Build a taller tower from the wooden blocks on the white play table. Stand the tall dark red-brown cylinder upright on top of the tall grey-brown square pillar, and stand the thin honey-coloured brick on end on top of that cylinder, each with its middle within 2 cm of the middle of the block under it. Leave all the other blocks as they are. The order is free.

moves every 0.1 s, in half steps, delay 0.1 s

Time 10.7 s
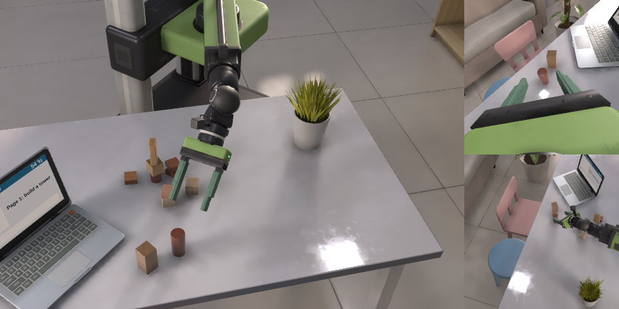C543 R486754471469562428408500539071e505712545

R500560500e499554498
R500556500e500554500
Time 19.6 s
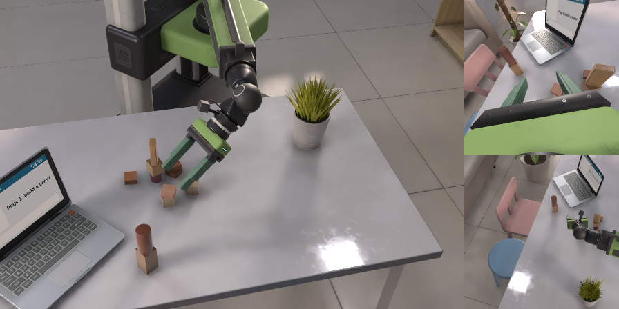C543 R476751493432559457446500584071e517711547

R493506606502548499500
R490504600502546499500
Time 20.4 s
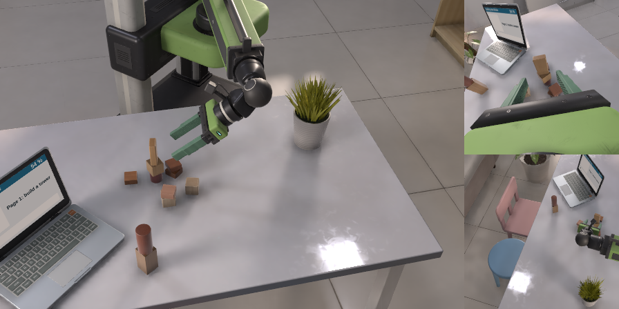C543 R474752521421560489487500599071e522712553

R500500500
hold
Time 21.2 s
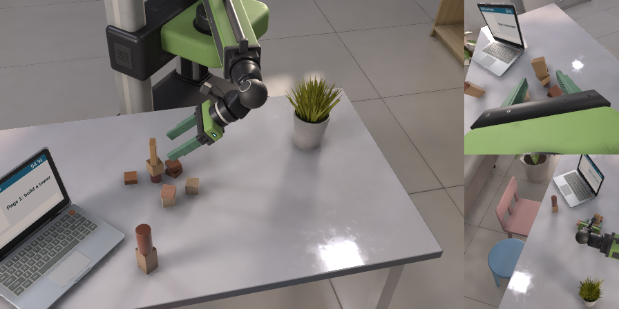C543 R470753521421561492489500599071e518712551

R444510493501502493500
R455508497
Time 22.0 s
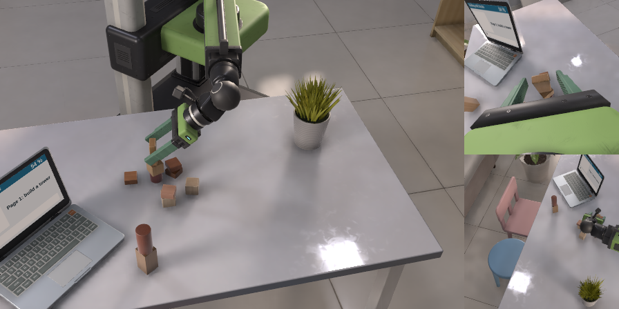C543 R457755520425565493491500600071e506712549

R500500500500500500460
R500500500500500500460
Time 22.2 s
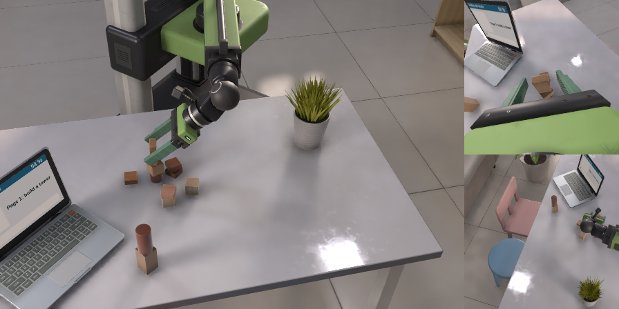C543 R456756520425566493490500600071e505712549

R500500500500500500460
R500500500500500500460
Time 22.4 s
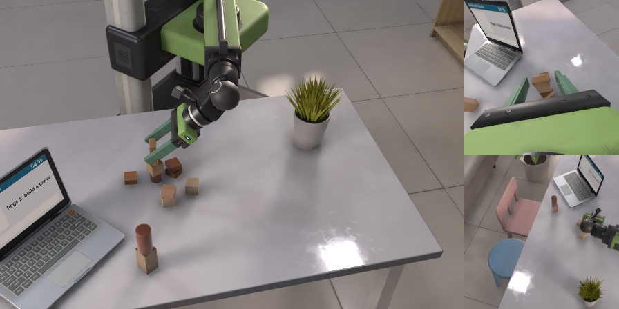C543 R456756520425566493490500600057e505712549

R500500500500500500460
R500500500500500500490
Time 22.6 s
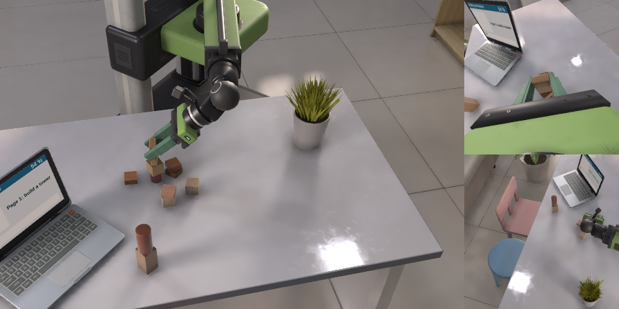C543 R456756520425566493490500600035e505712549

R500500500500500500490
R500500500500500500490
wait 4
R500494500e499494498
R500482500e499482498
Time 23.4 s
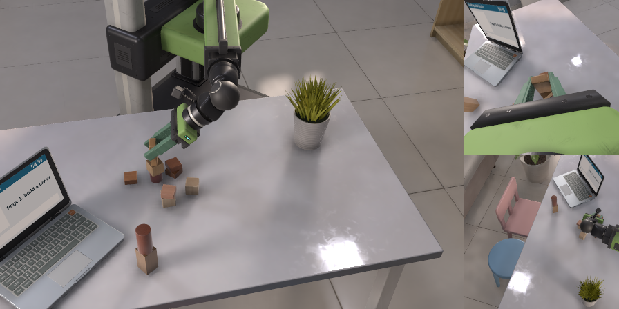C543 R456756520425566493490500600034e505712549

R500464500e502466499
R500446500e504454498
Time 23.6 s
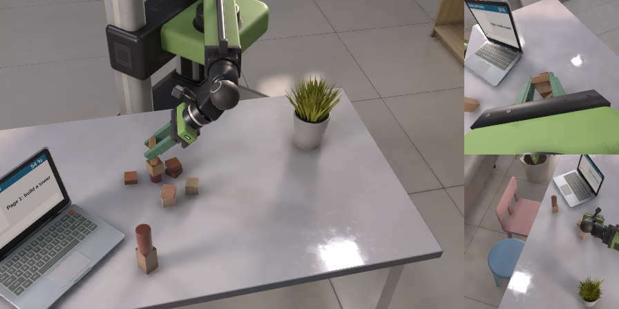C543 R456755520425566493490500600034e505711549

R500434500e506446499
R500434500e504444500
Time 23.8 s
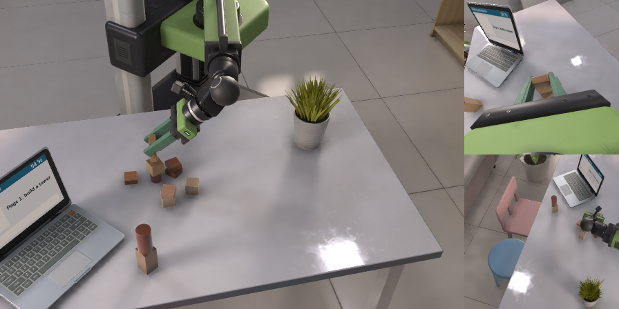C543 R456751520425565493490500600035e505707549

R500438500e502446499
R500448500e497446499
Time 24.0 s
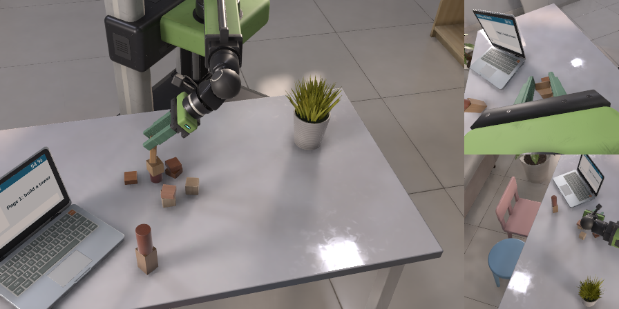C543 R456745520424565493490500600036e506702549

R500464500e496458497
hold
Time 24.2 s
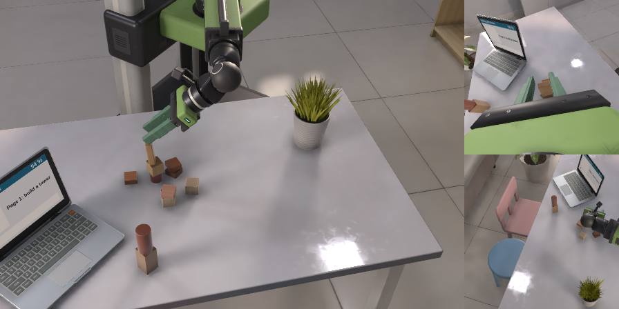C543 R456740520424565493490500600035e506697549

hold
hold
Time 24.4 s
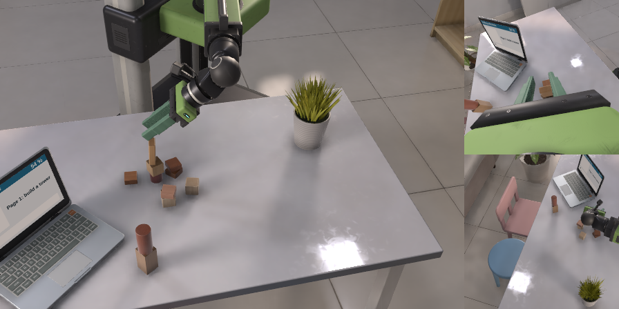C543 R456738520425566493491500600035e505694549

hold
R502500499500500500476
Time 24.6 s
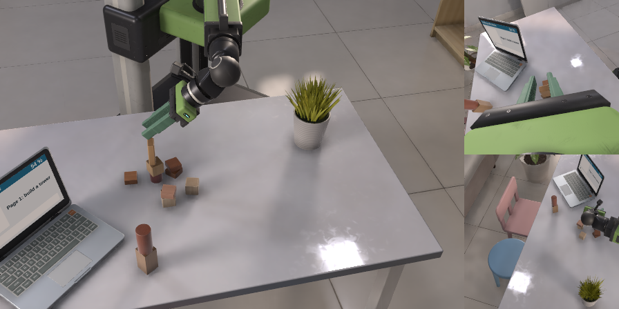C543 R456738520425566493490500600024e505694549

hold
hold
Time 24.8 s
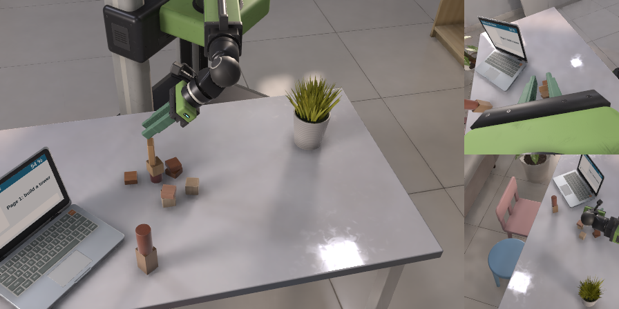C543 R456738520425566493490500600022e505694549

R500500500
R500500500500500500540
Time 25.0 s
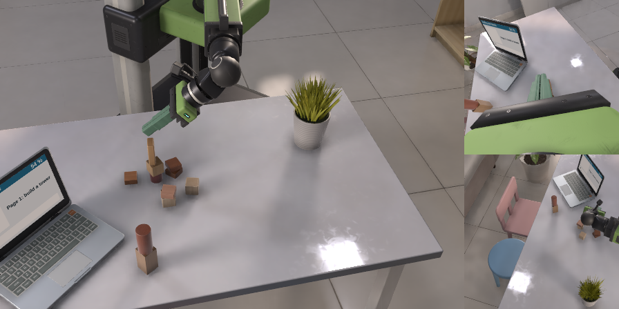C543 R457738520425566493490500600000e505694549

R496500500500498500540
R491500500500496500540
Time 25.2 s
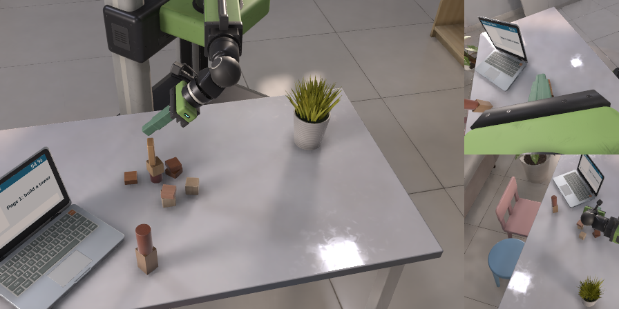C543 R457738520425566493490500600000e505694549

R489500501500496500540
R494500501500496500540
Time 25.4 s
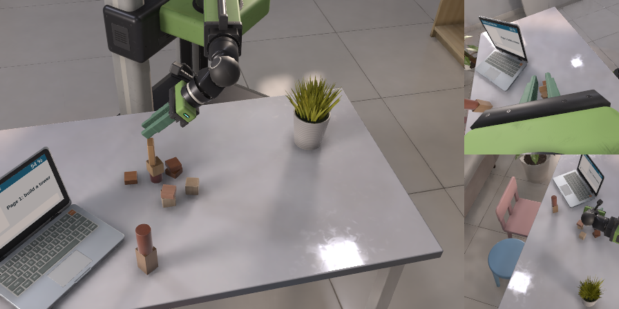C543 R456738520425566492489500599028e505694550

R498500501500498500529
hold
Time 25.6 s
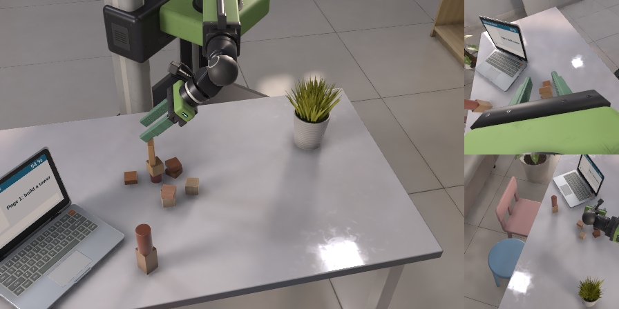C543 R455738520425566491488500599057e504694550

hold
hold
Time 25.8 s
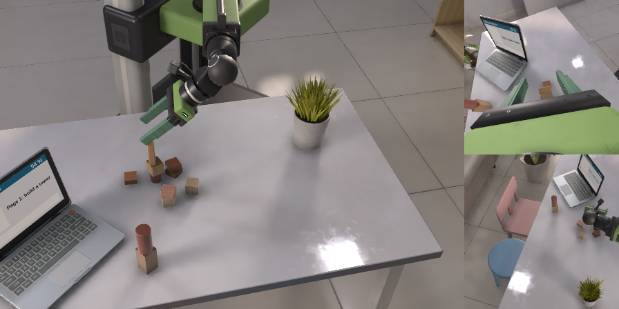C543 R455738520425566491488500599071e504694551

R502506499e502506499
R502520499e502520499
R500540500e499538498
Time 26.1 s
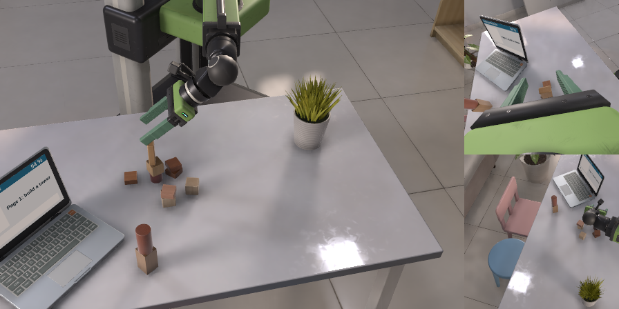C543 R455739520425566491488500599071e504694551

R500556500e497550499
R500566500e495556498
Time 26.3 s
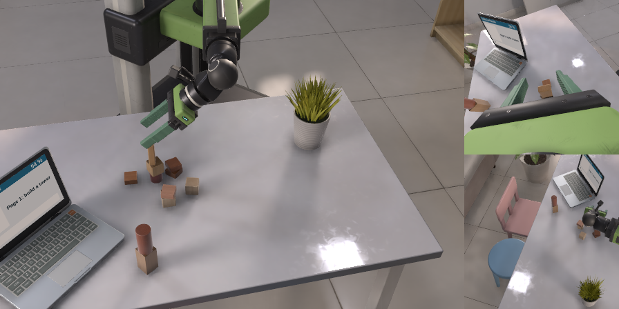C543 R455742520425566491488500599071e504697551

R500568500e495556498
R500562500e497554499
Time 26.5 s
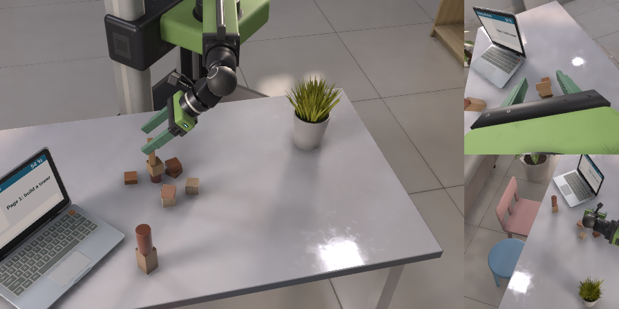C543 R455748520426567491488500599071e504702551

R500548500e504554500
R500528500e504536500
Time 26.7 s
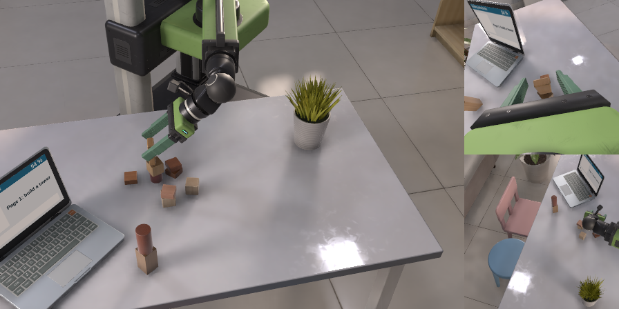C543 R455753520426567491488500599071e503707551

R500512500
hold
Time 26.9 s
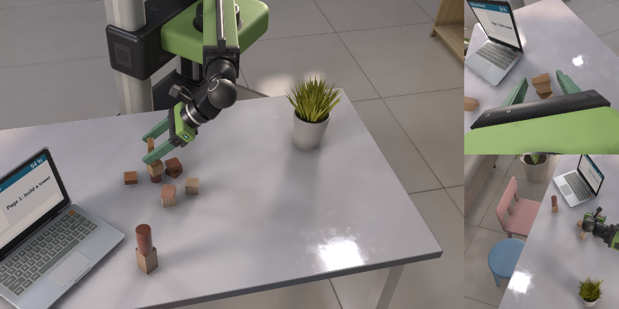C543 R455756520425566491488500599071e504711551

hold
R500500500500500500460
R500500500500500500460
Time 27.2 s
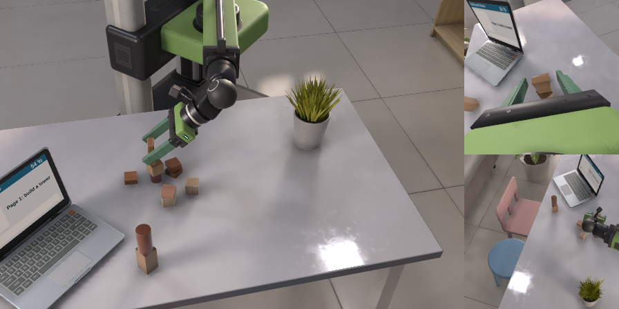C543 R455755520425566491488500599071e504711551

R500500500500500500460
R500500500500500500460
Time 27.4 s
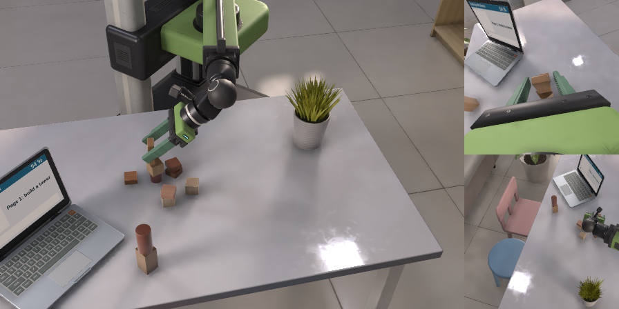C543 R455755520425566491488500599050e504711551

R500500500500500500465
hold
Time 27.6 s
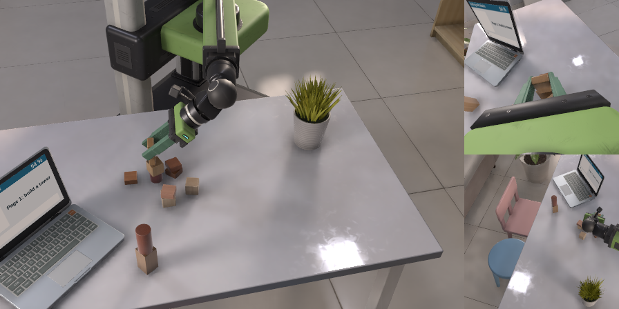C543 R455755520425566491488500599035e504711551

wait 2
R502496499
R502484499e502486499
R500466500e502468499
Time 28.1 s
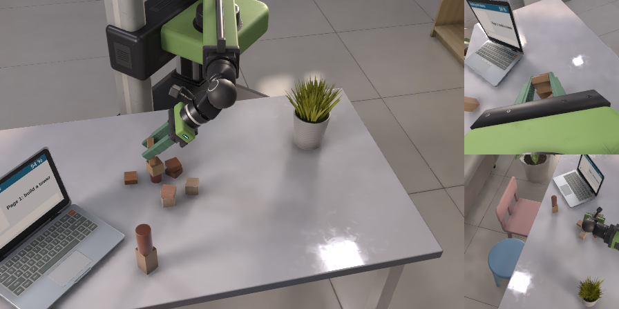C543 R455755520425566491488500599034e504711551

R500448500e502454499
R500436500e504446500
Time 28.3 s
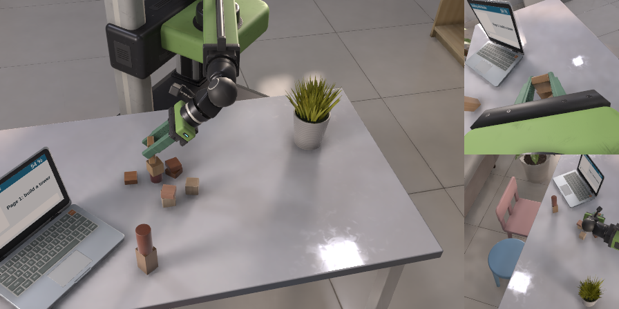C543 R455753520425566491488500599034e504709551

R500432500e506444499
R500434500e504446500
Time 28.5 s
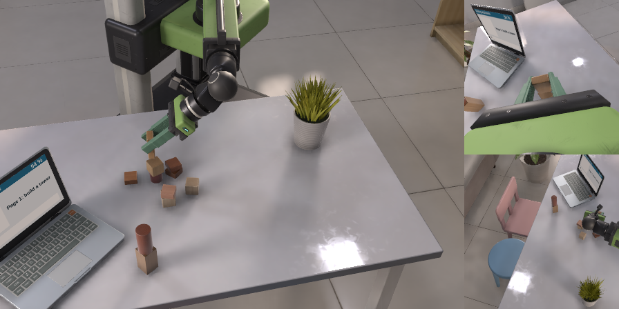C543 R455748520425565491488500599034e504704551

R500446500e499446498
R500464500e495458498
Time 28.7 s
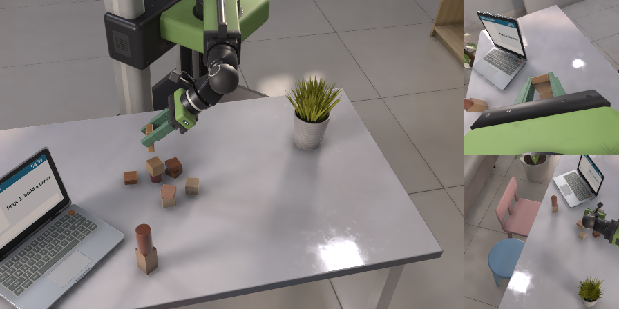C543 R455742520424565491488500599034e505699551

hold
hold
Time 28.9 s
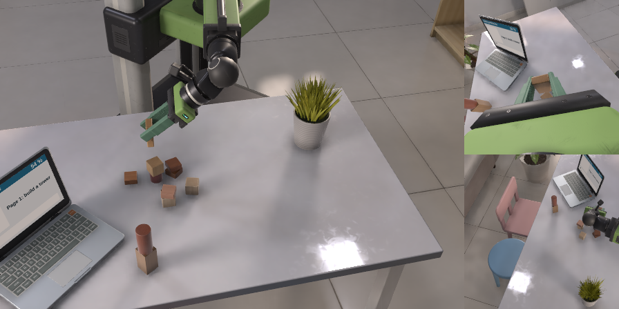C543 R455738520425565491488500599034e504695551

hold
R500498487499496503500
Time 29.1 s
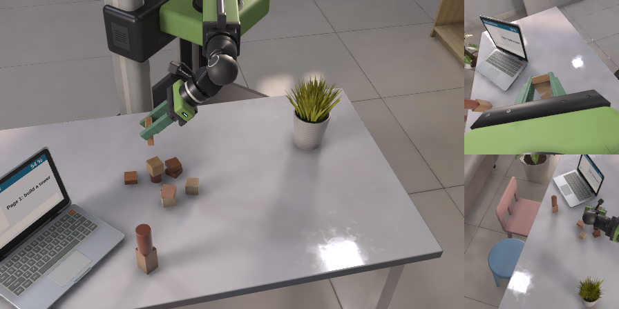C543 R455738520425566491488500599034e504694551

R502492470500490504500
R503486442499480507500
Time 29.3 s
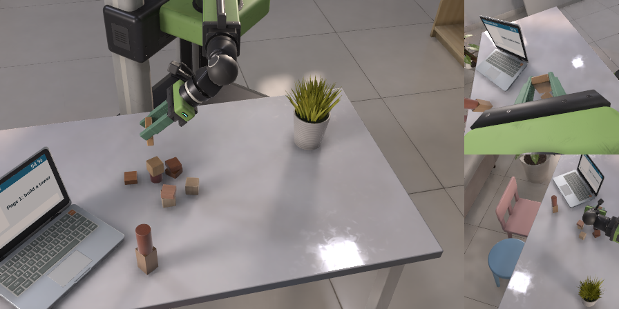C543 R455738519425566491487500599034e504694551

R504480418498472510500
R504478396497464511500
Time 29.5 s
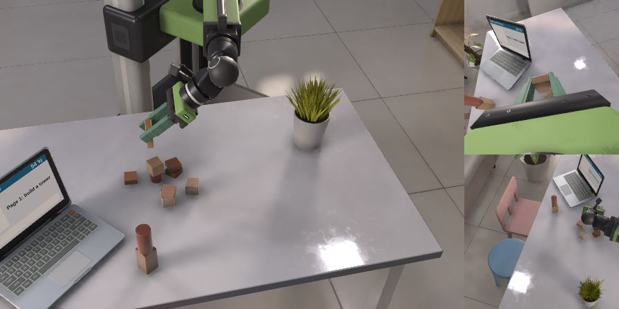C543 R455737515425564487483500599034e505694549

R506478384495460512500
R507484376496456509500
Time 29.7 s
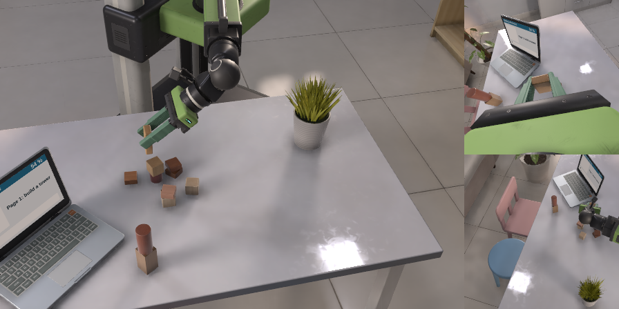C543 R456735507424562479473499596034e505694545

R508488374496456505500
R509494373496456502500
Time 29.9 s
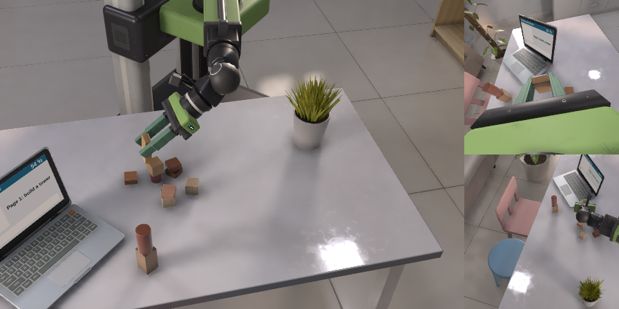C543 R456734496426559469461499592034e505694541

R510496374498456501500
R509498380498456501500
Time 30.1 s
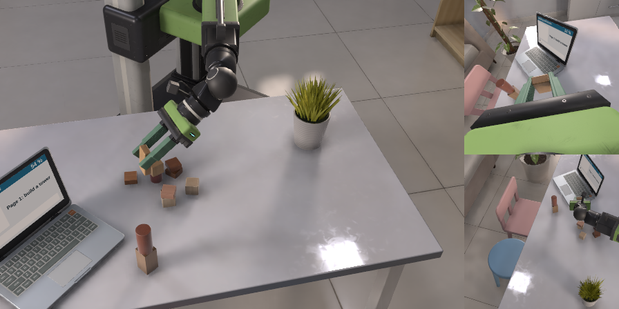C543 R457733485430559459450500586034e503694537

R508498387498458501500
R510498395498462501500
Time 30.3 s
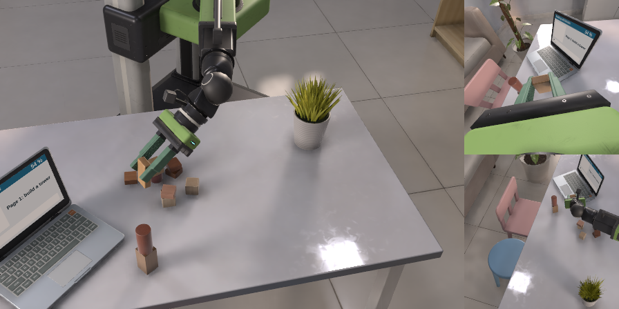C543 R458733474436558451439499579034e501694532

R510500404500466500500
R508500412499468498500
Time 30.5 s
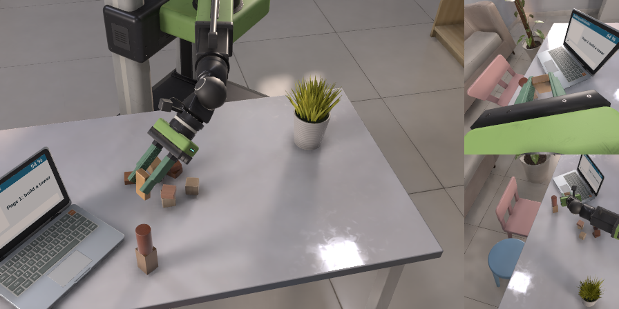C543 R459733464442558443430499571034e498694527

R508500421499470498500
R506502431499474498500
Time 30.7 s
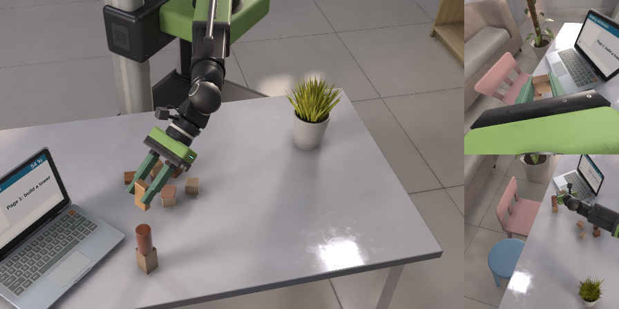C543 R460733456447559438424499564034e496694522

R505506441501478497500
R504512457504484495500
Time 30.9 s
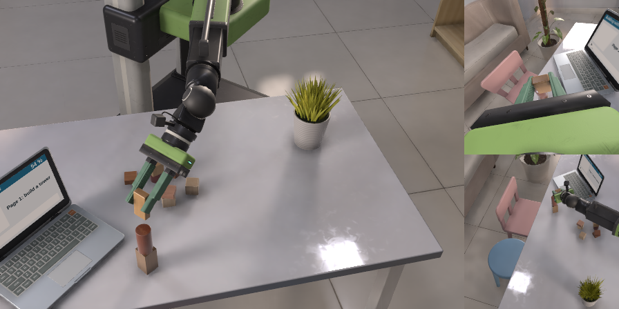C543 R461733450453559434418500558034e493694519

R504518473509490495500
R502520487509494495500
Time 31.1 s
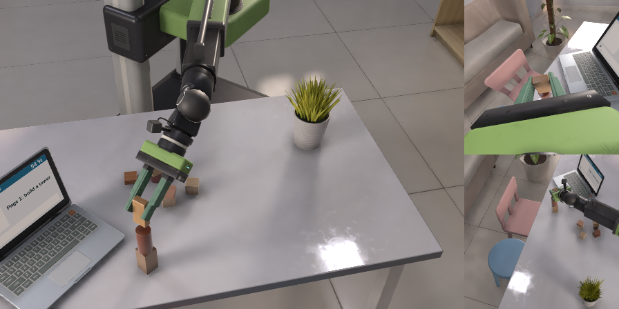C543 R461734445457560432415500553034e491694515

R501520497509498495500
R500516500507500496500
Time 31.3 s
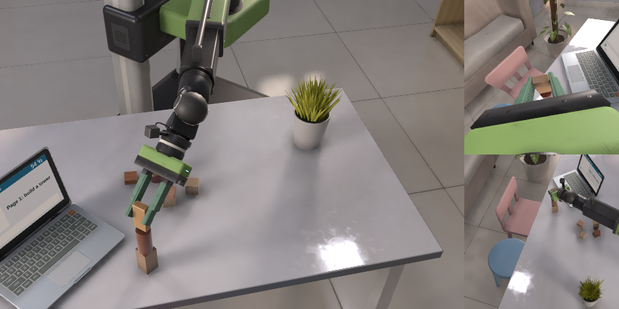C543 R461736444460563433414500551034e490694513

R500510500505500497500
R500506500
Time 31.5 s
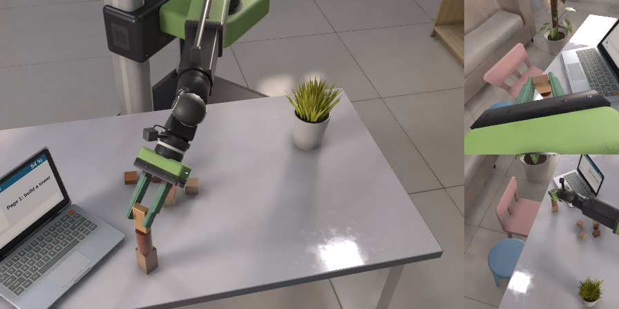C543 R461737444461565435414500551034e489694512

hold
hold
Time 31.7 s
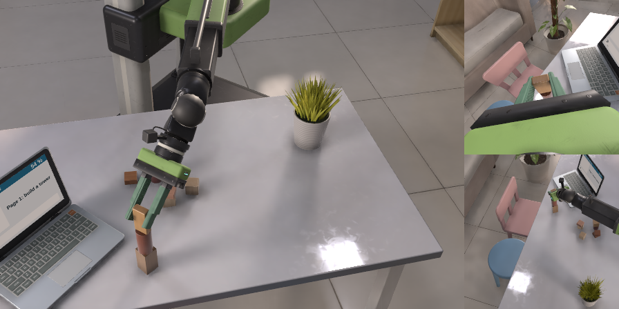C543 R461738444461566435414499551034e489694512

R500500500500500500538
hold
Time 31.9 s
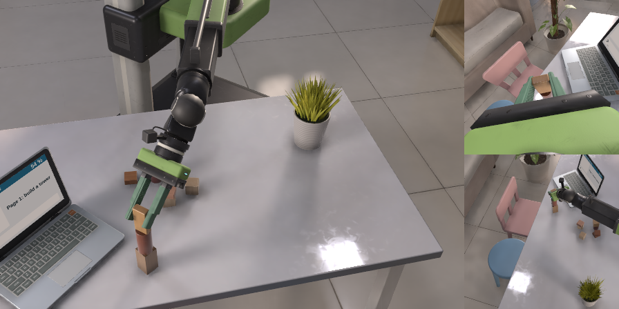C543 R461738444461566435414499551034e489694512

hold
hold
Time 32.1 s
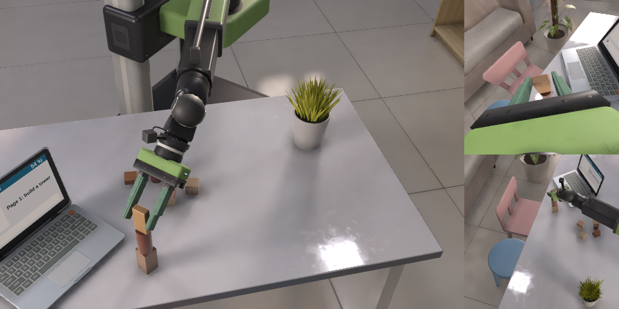C543 R461738444461566435414500551057e489694512

hold
hold
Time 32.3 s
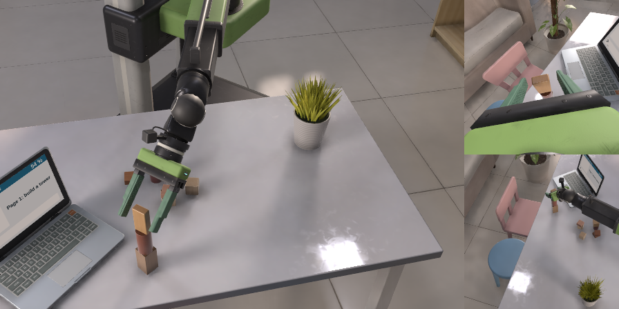C543 R461738444461566435414499551072e489694512

R501500502500500500538
R506498511
R515496524497500499500
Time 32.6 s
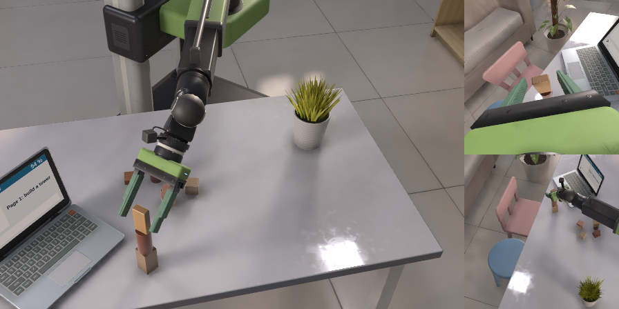C543 R461738444461566435414499551081e489694512

R529490546495500503500
R541484569491500505500
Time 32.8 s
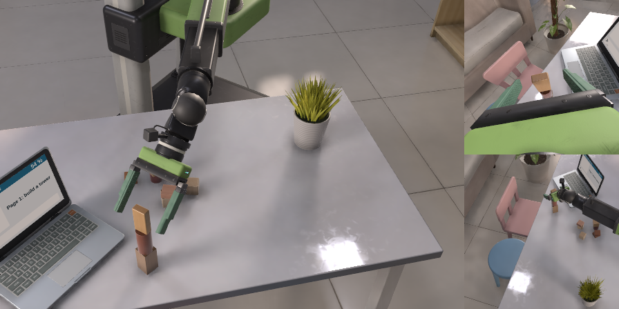C543 R462738445461565435414500551109e490694514

R553478587489500506500
R557476594489500506500
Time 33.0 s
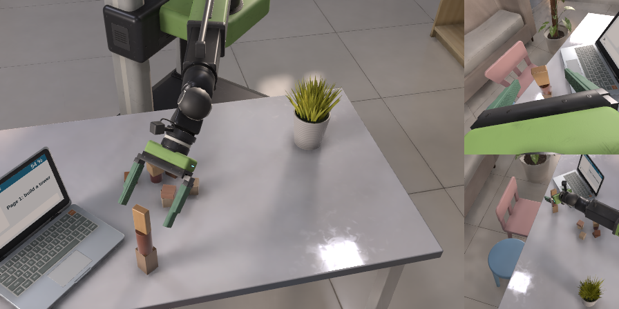C543 R465737451461564434414500551110e493694520

R549480580492500506500
R536486560494500506500
